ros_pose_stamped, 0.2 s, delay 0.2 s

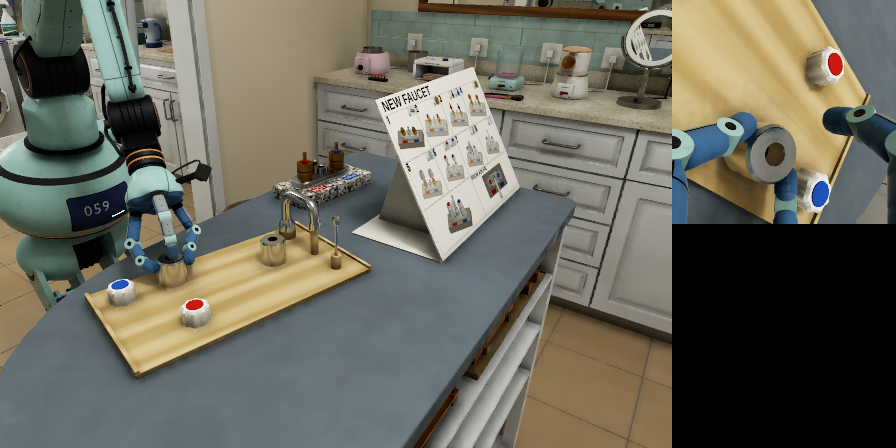R 517 -123 894, 64 -29 -71, -3 -94 35, 51, tips 0 -31 148, 34 20 146, -25 17 147. Camera 1140 -494 1292, -55 70 -45, 79 62 0
pose: {position: {x: 0.5174, y: -0.1231, z: 0.8940}, orientation: {x: 0.924, y: 0.048, z: 0.338, w: 0.174}}
gripper: {position: 0.0511}
thumb: {thumb_x: 0.0000, thumb_y: -0.0309, thumb_z: 0.1475}
index: {index_x: 0.0342, index_y: 0.0196, index_z: 0.1464}
middle: {middle_x: -0.0255, middle_y: 0.0165, middle_z: 0.1470}

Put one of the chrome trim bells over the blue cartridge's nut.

pose: {position: {x: 0.5169, y: -0.1193, z: 0.8999}, orientation: {x: 0.924, y: 0.052, z: 0.339, w: 0.172}}
gripper: {position: 0.0361}
thumb: {thumb_x: 0.0000, thumb_y: -0.0256, thumb_z: 0.1461}
index: {index_x: 0.0339, index_y: 0.0196, index_z: 0.1463}
middle: {middle_x: -0.0206, middle_y: 0.0075, middle_z: 0.1440}
